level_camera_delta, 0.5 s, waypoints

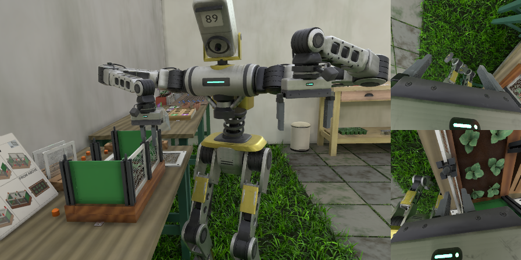R -189 281 1000, 0 100 0, -99 0 10, 26. L 277 166 698, 0 100 0, -100 0 -2, 110. Base. Camera 457, -1 23 97, 100 5 0

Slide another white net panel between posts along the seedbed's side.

R500483500500500500500 L500500500 B500500500
